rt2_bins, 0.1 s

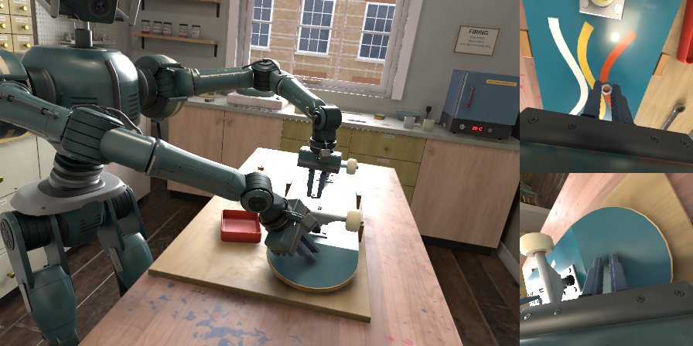R 639 136 70, 36 59 -72, 18 -80 -57, 11. L 518 362 110, -1 0 -100, -94 -33 1, 16. Base. Camera 946 -550 492, -53 78 -32, 81 58 10

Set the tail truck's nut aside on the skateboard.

0 128 128 128 128 128 128 228 128 128 122 127 128 127 255 128 128 128
